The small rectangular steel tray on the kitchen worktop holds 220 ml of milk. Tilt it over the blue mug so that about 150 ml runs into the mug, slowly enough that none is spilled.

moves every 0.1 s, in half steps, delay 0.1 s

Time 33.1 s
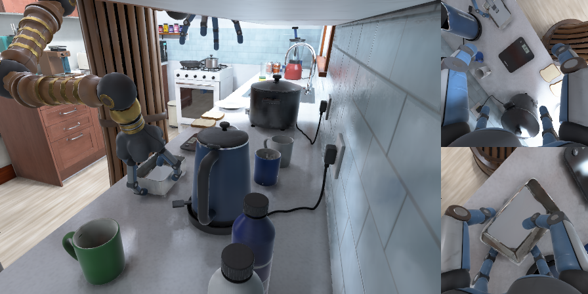C525 R453595410511594534595500469119t500431678i542500673m500569679r431500679e351530432 L493505500499597474402503517195t500610679i610500679m500390679r390500679e396447486

Rt500496500i529500505m500504500r496500500
Rt500500501i518500502
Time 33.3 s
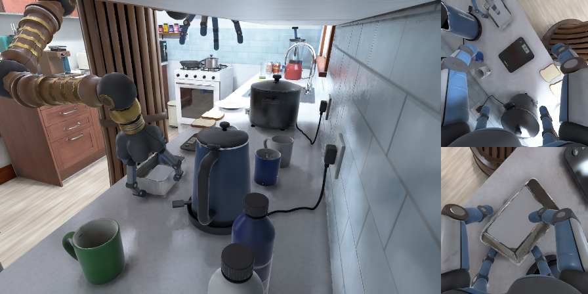C525 R453595410511594534595500469128t500426678i563500678m500574679r427500679e351530432 L493505500499597474402504517195t500610679i610500679m500390679r390500679e396447486

Ri509500501m500499500
hold
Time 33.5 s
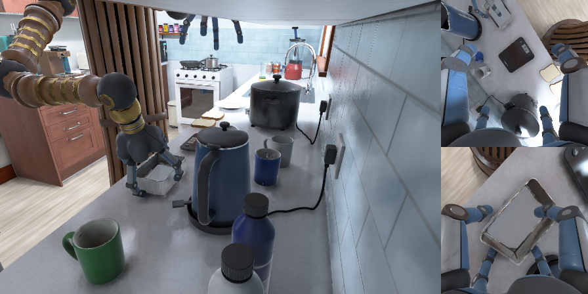C525 R453595410511594534595500469127t500427679i570500679m500574679r427500679e351530432 L493505500499597474402503517195t500610679i610500679m500390679r390500679e396447486

Ri502500500
hold
